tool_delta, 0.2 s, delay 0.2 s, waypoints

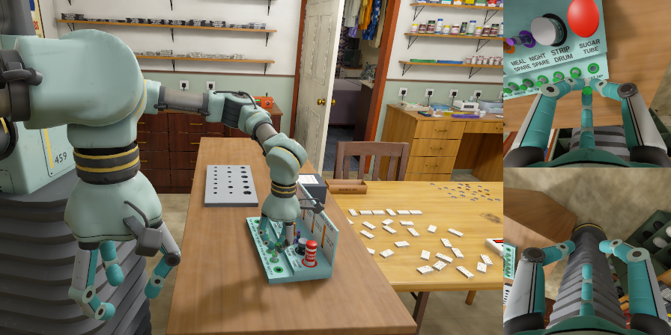R -136 290 321, 1 100 0, -99 1 -16, 43, tips 0 -29 147, 26 15 147, -25 15 146. L 89 508 737, -1 100 1, 47 1 -88, 9, tips 0 13 145, 10 -6 145, -11 -7 145. Base. Camera 592, 2 37 93, 100 -4 0

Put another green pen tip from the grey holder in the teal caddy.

R499500500499500500501t500500500i500500500m500500500 L500516527499500500491t500496498i494503497m506503497 B500500500
